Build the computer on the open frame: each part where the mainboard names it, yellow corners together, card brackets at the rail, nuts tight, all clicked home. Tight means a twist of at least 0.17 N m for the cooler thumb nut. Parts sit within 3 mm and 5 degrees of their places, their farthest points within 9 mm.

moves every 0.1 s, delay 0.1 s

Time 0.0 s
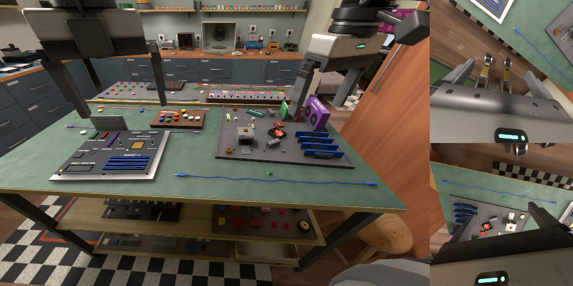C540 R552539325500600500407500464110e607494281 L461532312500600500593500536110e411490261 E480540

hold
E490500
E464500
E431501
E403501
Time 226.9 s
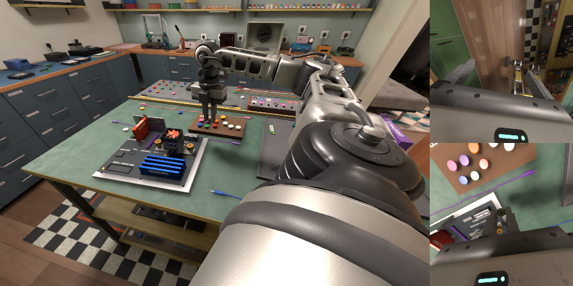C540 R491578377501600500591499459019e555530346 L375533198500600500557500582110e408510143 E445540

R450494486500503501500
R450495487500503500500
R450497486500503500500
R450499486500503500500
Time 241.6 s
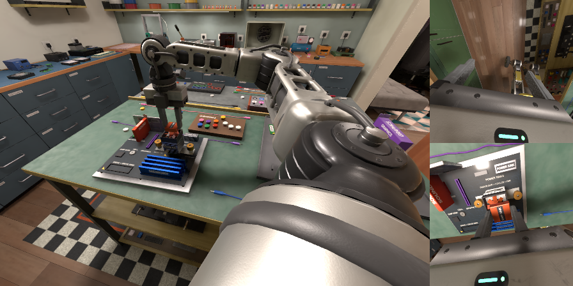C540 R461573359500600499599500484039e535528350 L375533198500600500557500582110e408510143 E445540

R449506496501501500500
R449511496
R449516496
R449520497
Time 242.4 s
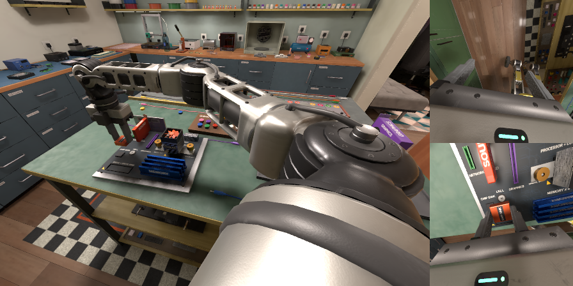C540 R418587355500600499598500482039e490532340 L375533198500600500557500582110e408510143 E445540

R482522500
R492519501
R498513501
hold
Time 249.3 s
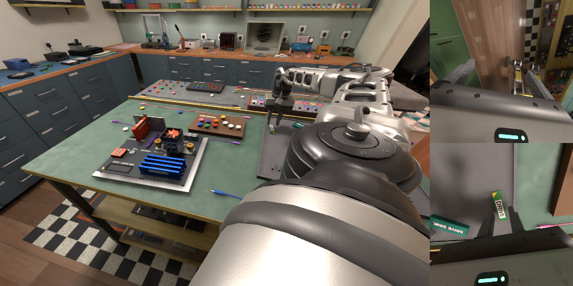C540 R564600404500600500401500515031e576532334 L375532198500600500557500582110e408510143 E445540

R503519500
R501513500
R500506500
hold
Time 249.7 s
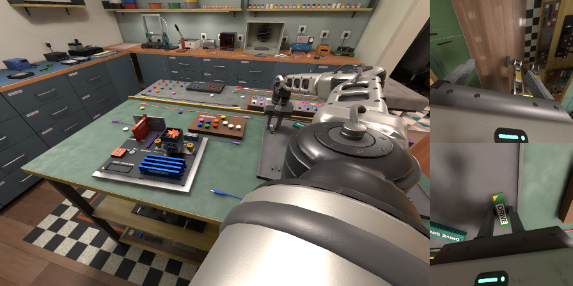C540 R565607404500600500401500515031e575533335 L375532198500600500557500582110e408510143 E445540

hold
R500501500499500500488
hold
R500501500500500500500
hold
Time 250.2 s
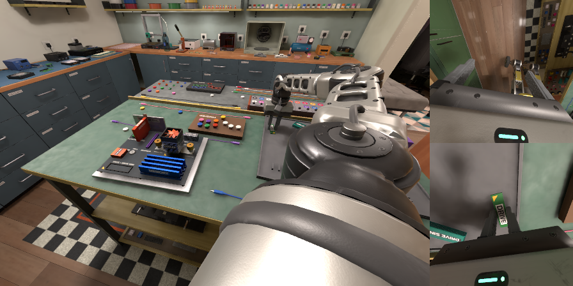C540 R565607405500600500401500515021e574533336 L375532198500600500557500582110e408510143 E445540

hold
R500501500500500500496
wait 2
R499491500
R499482500
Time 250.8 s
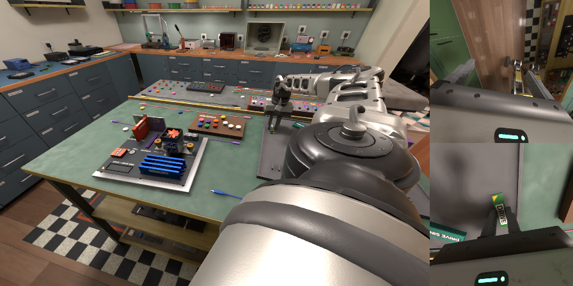C540 R565606404500600500401500515021e574533336 L375532198500600500557500582110e408510143 E445540

R499477499
R496478498500501500500
R488481495500504500500
R479484491500507500500
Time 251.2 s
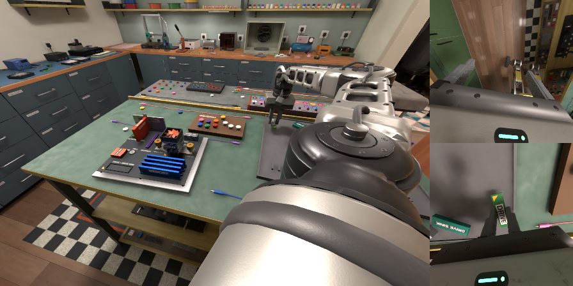C540 R564597404500600500401500516021e576532334 L375532198500600500557500582110e408510143 E445540

R468485486500510500500e506502495 Le500499500
R460486482500512500500e504503496
R455488481500514500500
R454489479499515500500
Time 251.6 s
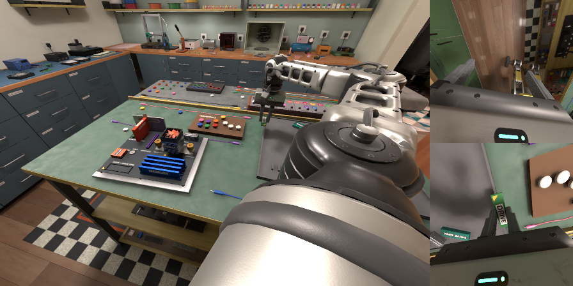C540 R549591397500600501405500531021e579533331 L375533198500600500557500582110e408510143 E445540

R453489479499515501500
R453489479499515501500
R453490480500515501500
R454490479500514500500
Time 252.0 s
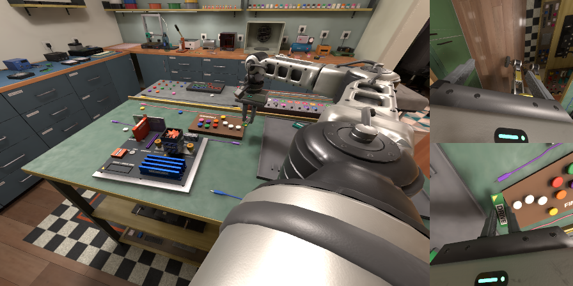C540 R529586388500600500414500551021e577532333 L375533198500600500557500582110e408510143 E445540

R454490479500514500500
R454490480499515500500
R453490480499515501500
R453490480500515500500
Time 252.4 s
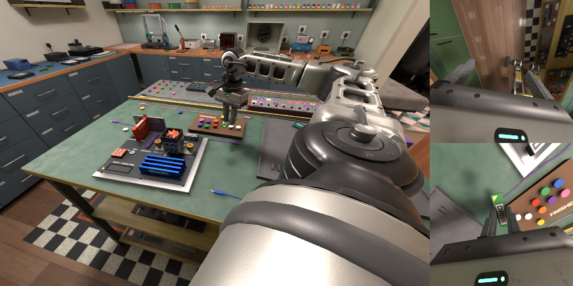C540 R510582379500600500427500568021e570532338 L375533198500600500557500582110e408510143 E445540

R454490480500515500500
R454491479500515500500
R453491479500515501500e468495514 Le500500500
R453492480500515500500
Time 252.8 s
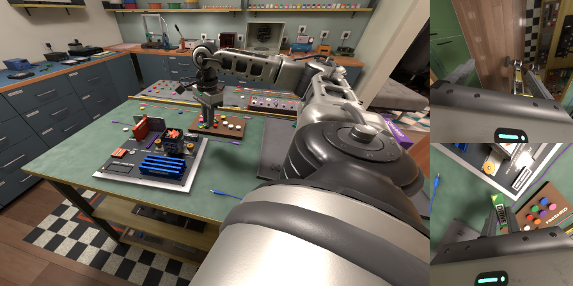C540 R490578370500600500443500582021e559532345 L375533198500600500557500582110e408510143 E445540

R454492480500515500500
R454494479500514500500
R454495480500514501500
R454497480500515501500
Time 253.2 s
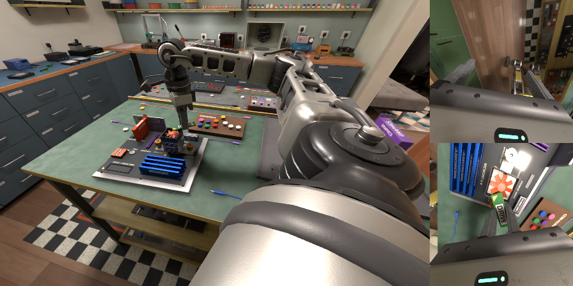C540 R470575361500600500462500593021e542529349 L375533198500600500557500582110e408510143 E445540

R454499480500515500500
R453501479500515500500e456494499
R453505479500515501500e456496497 Le501498500
R454509480501514501500
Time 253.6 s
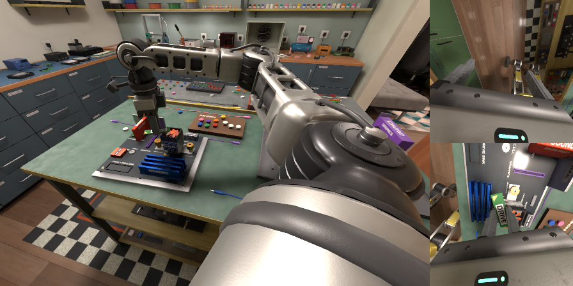C540 R450574352500600500484500599021e524527350 L375532198500600500557500582110e408509143 E445540

R454516480500514500500
R455523480500514500500
R456526481500514501500
R460527482500513501500
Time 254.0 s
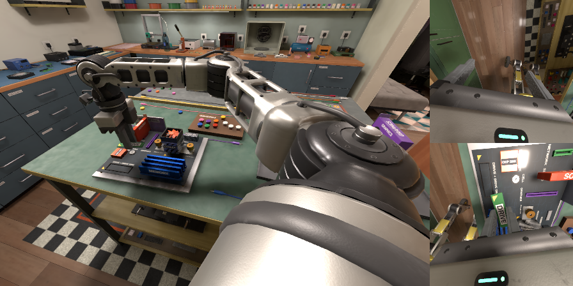C540 R430582343500600500505500600021e504530347 L375533198500600500557500582110e408510143 E445540

R469527486500510500500
R479526491501506500500
R489523496501503501500
R496519499
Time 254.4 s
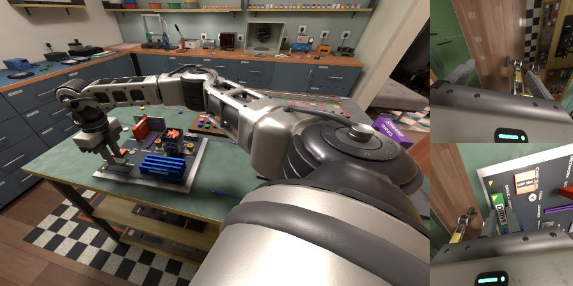C540 R418594338500600500517500598021e491535340 L375533198500600500557500582110e408510143 E445540

R500511500
hold
hold
hold
hold
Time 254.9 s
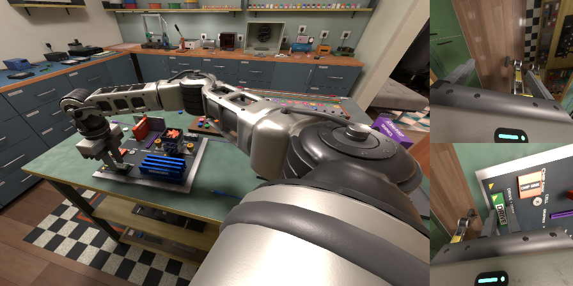C540 R418598338500600500518500598021e490537340 L375533198500600500557500582110e408510143 E445540

hold
R500499501
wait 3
R500504500
R501508500
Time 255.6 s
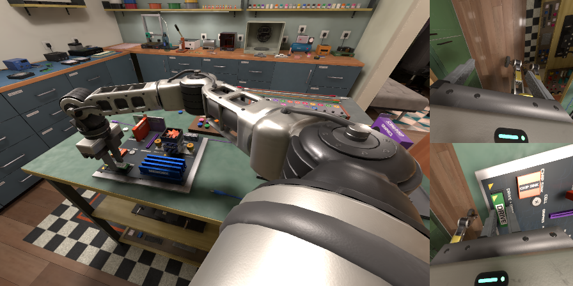C540 R418598338500600500518500598021e490537340 L375533198500600500557500582110e408510143 E445540

R501508500
R500504500
R500502500
hold
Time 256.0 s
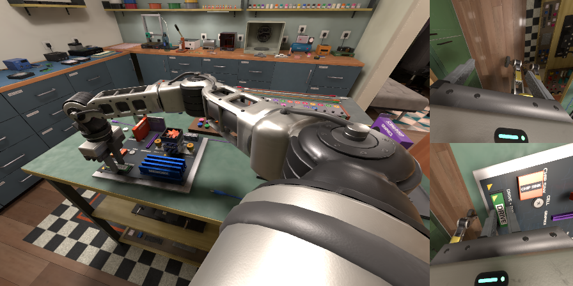C540 R418600338500600500518500598021e490538340 L375533198500600500557500582110e408510143 E445540

hold
hold
R500500500500500500510
R500500500500500500507
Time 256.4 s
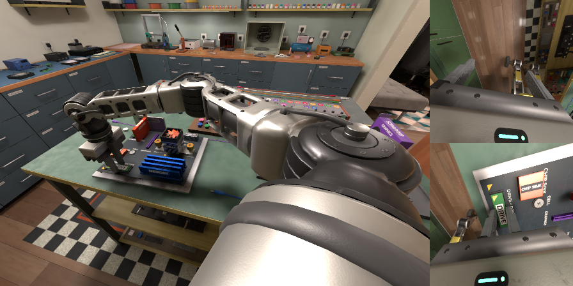C540 R418600338500600500518500598026e490538340 L375533198500600500557500582110e408510143 E445540

hold
hold
R500498500
R500496500
R500495500
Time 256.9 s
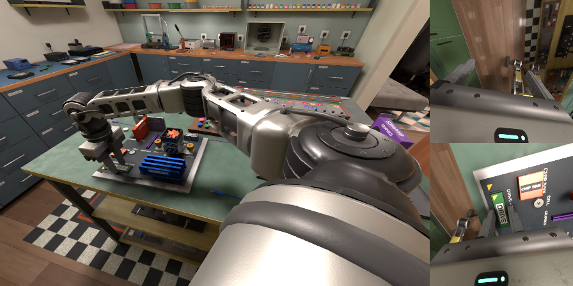C540 R418600338500600500518500598028e490538340 L375533198500600500557500582110e408510143 E445540

hold
hold
R500500500500500500472
hold
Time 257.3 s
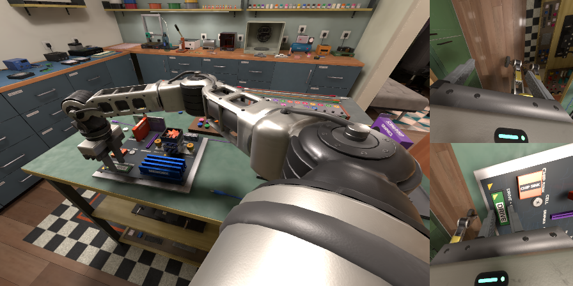C540 R418599338500600500518500598027e490538340 L375533198500600500557500582110e408510143 E445540

hold
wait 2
R500502501
R500505501
R500509500
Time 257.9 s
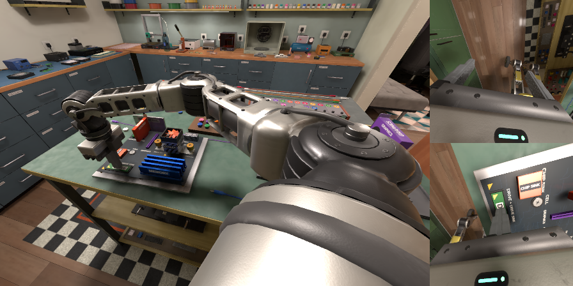C540 R418599338500600500518500598000e490538340 L375533198500600500557500582110e408510143 E445540

R500510499
R500510499
R500509500499500499500
hold
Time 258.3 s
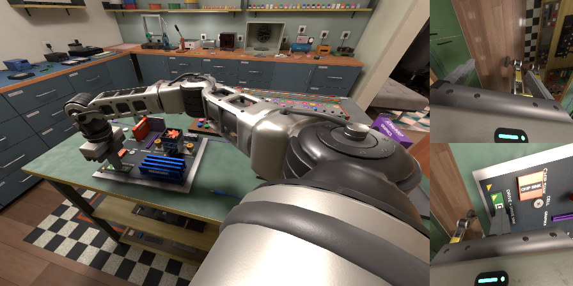C540 R418601338499600501518499598000e490539340 L375533198500600500557500582110e408510143 E445540

hold
R500503499
R500498499
R500491499
